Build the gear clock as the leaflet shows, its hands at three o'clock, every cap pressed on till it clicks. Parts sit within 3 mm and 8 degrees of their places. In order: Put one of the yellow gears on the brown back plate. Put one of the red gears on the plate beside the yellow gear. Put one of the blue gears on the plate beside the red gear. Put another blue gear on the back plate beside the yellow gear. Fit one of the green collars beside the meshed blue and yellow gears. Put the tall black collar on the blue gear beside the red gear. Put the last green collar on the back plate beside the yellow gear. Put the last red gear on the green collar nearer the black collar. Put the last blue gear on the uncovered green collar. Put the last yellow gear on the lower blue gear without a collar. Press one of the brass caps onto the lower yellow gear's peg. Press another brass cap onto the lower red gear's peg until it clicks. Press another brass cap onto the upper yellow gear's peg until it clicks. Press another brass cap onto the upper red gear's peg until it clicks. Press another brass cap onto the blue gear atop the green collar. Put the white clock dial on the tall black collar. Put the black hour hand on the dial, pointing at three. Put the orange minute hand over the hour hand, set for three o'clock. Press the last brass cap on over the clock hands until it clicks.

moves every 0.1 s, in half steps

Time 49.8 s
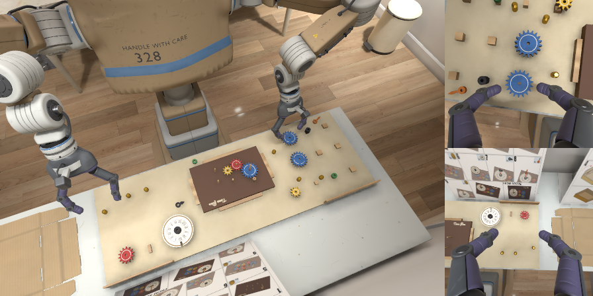C564 R423644288517587453406500467071t500456646i500544647e362568334 L556691360519593467413500451058t500538637i500463637e585601404

hold
hold
L501510498501510502500
L503522495501518502500
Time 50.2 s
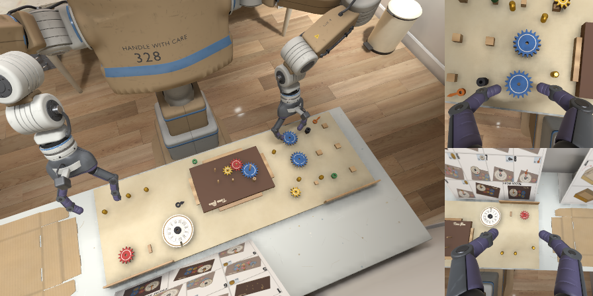C564 R423644288517587453406500467071t500456646i500544647e362568334 L557693360517593467411500454058t500538637i500463637e585601405

L505528497500516500500
L502526499
L498520501
L498514501t500498498i500505493
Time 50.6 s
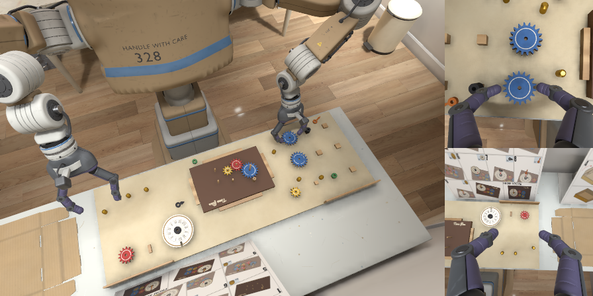C564 R423644288517587453406500467071t500456646i500544647e362568334 L557698359515593466409500459058t500538637i500463637e586606407

L498508501t500495493
L501504502i500505494
L500502500t500497498i500500501
Lt500498503i500507500
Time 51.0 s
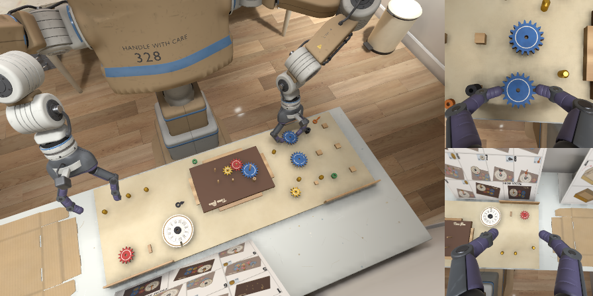C564 R423644288517587453406500467071t500456646i500544647e362568334 L557700359515593466409500459051t500534632i500466632e586607407

Lt500495503i500513498
Lt500491501i500516496
Lt500491499
Lt500490495i500516493
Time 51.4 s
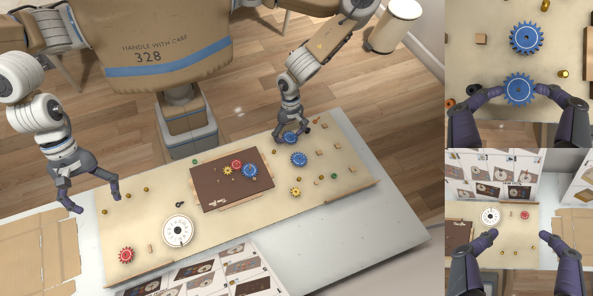C564 R423644288517587453406500467071t500456646i500544647e362568334 L557699359515593466409500459050t500533635i500467633e586607407

hold
hold
L496478501500506500500t500491497
L489458499500512500500
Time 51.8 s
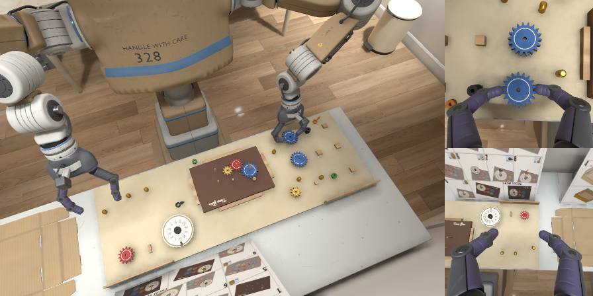C564 R423644288517587453406500467071t500456646i500544647e362568334 L557697359514593466408500462049t500533633i500467632e587606408

L468448488499524498500e492466486
L444452476499534498500e479462462
L423458467501542498500e472470450
L413466463501546498500e463478440
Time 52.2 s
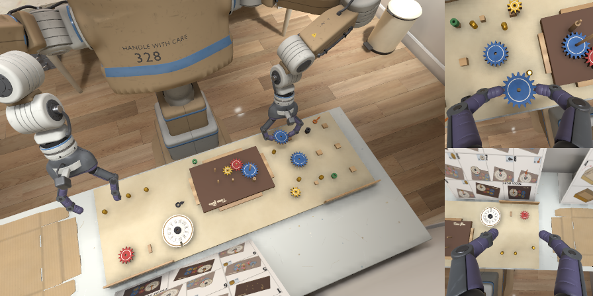C564 R423644288517587453406500467071t500456646i500544647e362568334 L544688353506593463401502487049t500533633i500467632e583599402

L409476460499546498500e458486437
L408482458499546498500e457490441
L406484459498548499500e454492444
L407488461498546499500e453496448
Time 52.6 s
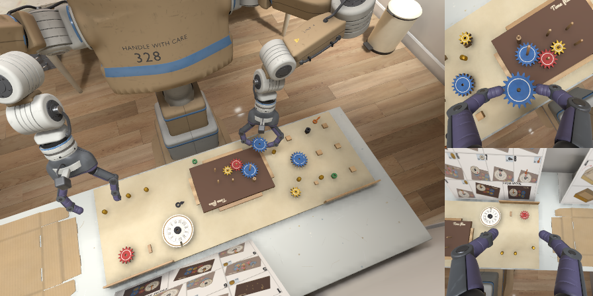C564 R423644288517587453406500467071t500456646i500544647e362568334 L525685344496593462402504520049t500533633i500467632e574596389

L406492459498546499500
L406498459498546499500
L409502460498546499500
L410506460498546499500
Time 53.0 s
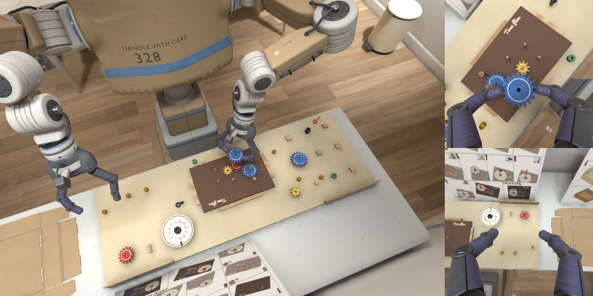C564 R423644288517587453406500467071t500456646i500544647e362568334 L504685335485592465415506552049t500533633i500467632e562597378

L417512462498544499500
L427518468498538499500
L447522479496530501500i500515494
L468526488496522501500
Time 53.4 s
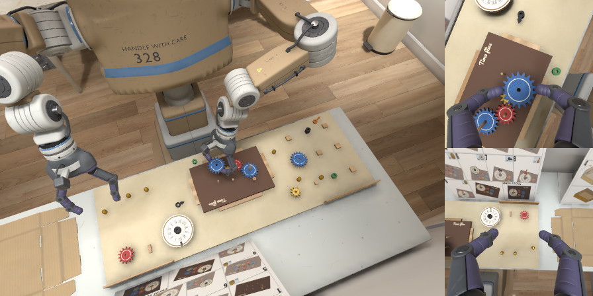C564 R423644288517587453406500467071t500456646i500544647e362568334 L491689329478592469430507571049t500533633i500467632e552601371

L486518495498514501500
hold
hold
hold
hold
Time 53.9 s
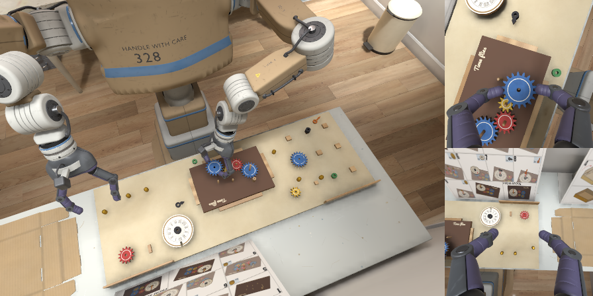C564 R423644288517587453406500467071t500456646i500544647e362568334 L489692328476592470434507575049t500533633i500467632e551603370

hold
hold
L503496503
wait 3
L502500501497498497500
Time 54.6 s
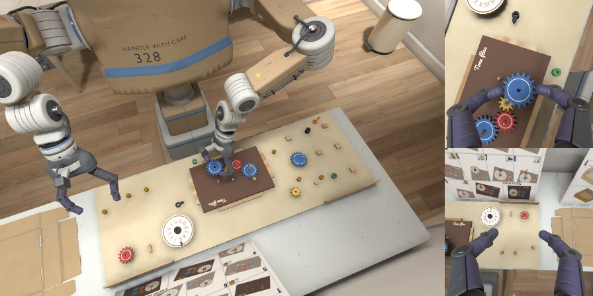C564 R423644288517587453406500467071t500456646i500544647e362568334 L489691328476592470434507575049t500533633i500467632e551603370

L502502501495498495500
L501504502
L501508502
L501514502
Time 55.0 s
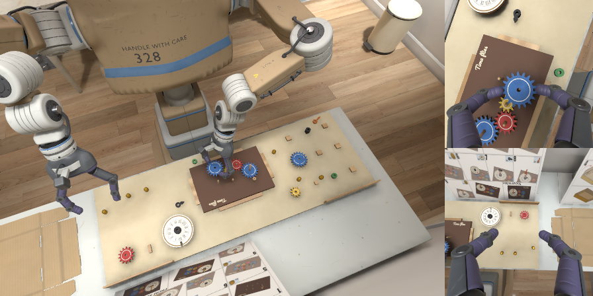C564 R423644288517587453406500467071t500456646i500544647e362568334 L489693328478592467434511574049t500533633i500467632e550604370

L501518504
L501518504
L501518502
L501510502t500490496i500515495
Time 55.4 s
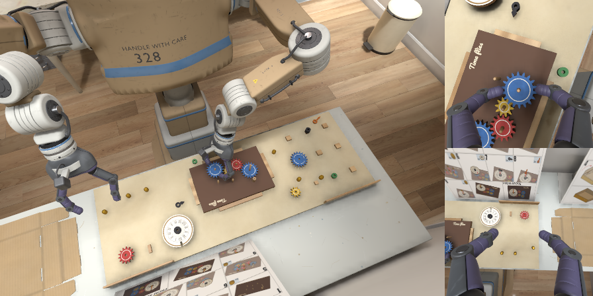C564 R423644288517587453406500467071t500456646i500544647e362568334 L489697328478592467434511574049t500533633i500467632e549607370

hold
hold
L502498501500494500500
L502498501500488500500
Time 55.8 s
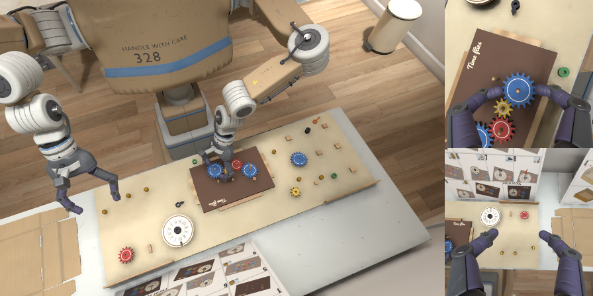C564 R423644288517587453406500467071t500456646i500544647e362568334 L489698328478592467433510574049t500532632i500467632e549607370

L501498502500484500500
L501498502500488500500
L502498501500504500500
L502498501500520500500
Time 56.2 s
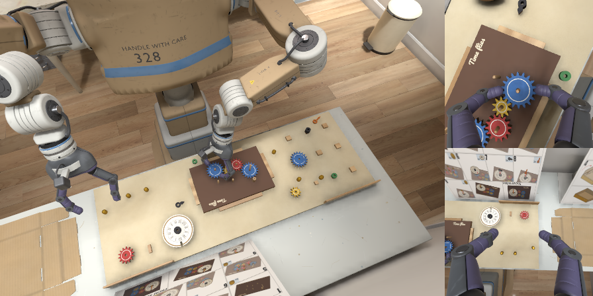C564 R423644288517587453406500467071t500456646i500544647e362568334 L489698328480592466429510569049t500532632i500467632e548608369

L502496501498526501500
L503496503498526501500
L502498501500512500500
L501498502500496500500
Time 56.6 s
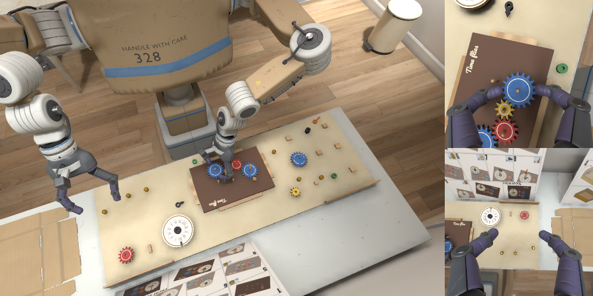C564 R423644288517587453406500467071t500456646i500544647e362568334 L489698328475592469440510579049t500532632i500467632e550607370

L501498502500488500500
L501498502500488500500
L501496502500492500500
hold
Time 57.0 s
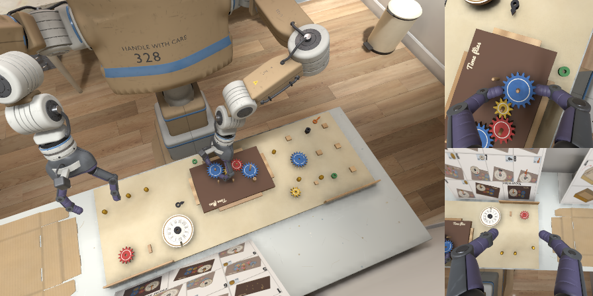C564 R423644288517587453406500467071t500456646i500544647e362568334 L489698328478592468434510574049t500532632i500467632e549607370

hold
hold
L501488504
L501478504
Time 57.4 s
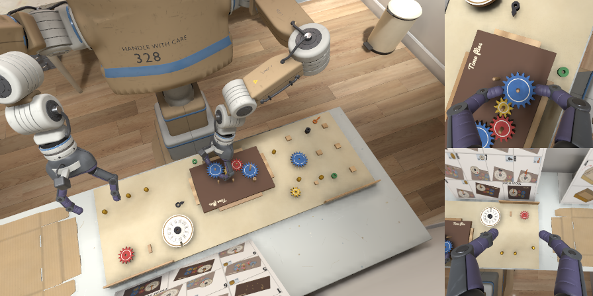C564 R423644288517587453406500467071t500456646i500544647e362568334 L489696328478592467434510574049t500532632i500467633e550607370

L501470504
L501468502
L501480502
L501492502
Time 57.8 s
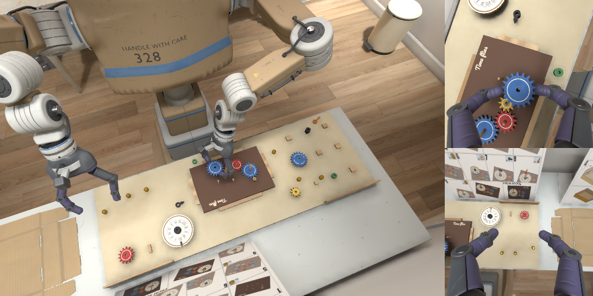C564 R423644288517587453406500467071t500456646i500544647e362568334 L489692328478592468434510574049t500532632i500467633e550603370

hold
hold
L501498504497502495500
L499500504494504493500
L499504502495502495500
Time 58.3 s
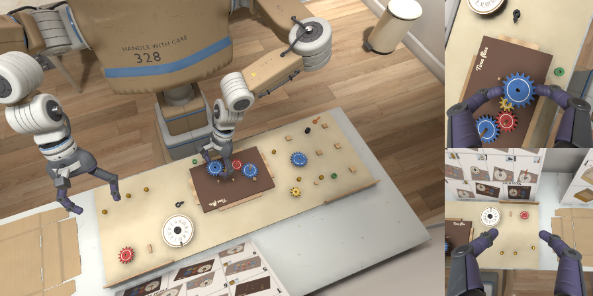C564 R423644288517587453406500467071t500456646i500544647e362568334 L489692328480592466435514575049t500532632i500467633e549603369

L501508502
L501514504
L501518504
L501518502
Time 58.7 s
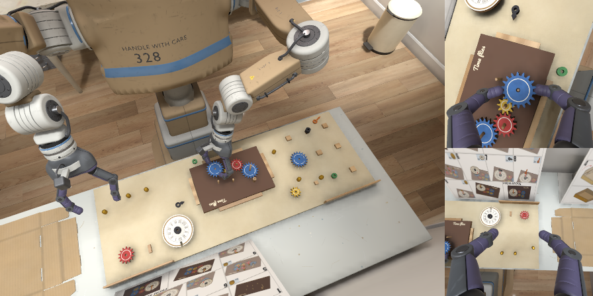C564 R423644288517587453406500467071t500456646i500544647e362568334 L489695328481592465435515575049t500532632i500467633e548605369

L501516502
hold
Lt500492499i500516494
hold
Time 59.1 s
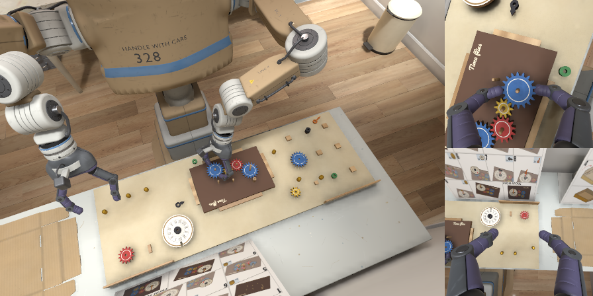C564 R423644288517587453406500467071t500456646i500544647e362568334 L489697328481592465435515575049t500532631i500467633e548607369

hold
R521504523500496500500t500506494i500488484 L501498504t500496499i500508497
R543512544500494500500t500511488 L501494504t500500499i500501500
R560520562500492500500t500511485i500490486 L503490505t500502503i500498503
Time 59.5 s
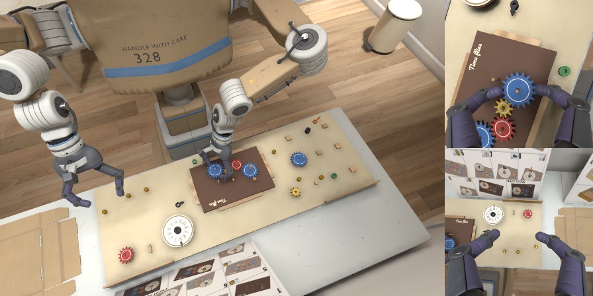C564 R425645291518587453406500465060t500459643i500536640e365567334 L489697328481592465435515575049t500532632i500466633e548607369

R569526571500490500500t500509489i500491494 L503484505t500503505i500496506
R572532574500488500500t500506495i500490499 L501468504
R572536576500488500500i500495500e592492490 L505452505500498500500
R572540576500488500500t500503499i500495500 L529444517501488502500t500502502
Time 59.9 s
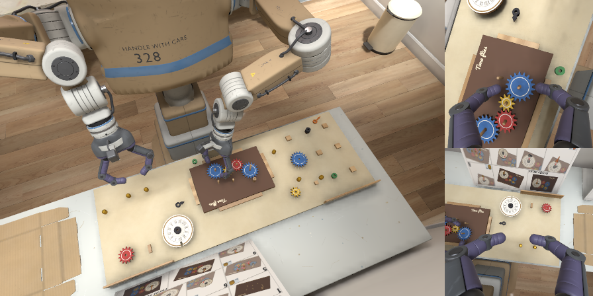C564 R442652307521587455409500457036t500471631i500524631e382565331 L490691328481592465435515574057t500536637i500462638e549602370

R569542572500488500500t500505500 L557446528501474504500t500498498i500506492
R569548572502488499500t500504499i500499499 L581458538500466506500t500488493i500512492e565466542
R567550571501488498500t500506498i500495497 L595472545500464506500t500489492i500511493
R564558568499488498500t500503500i500499500 L602484549500462506500t500493495i500510498
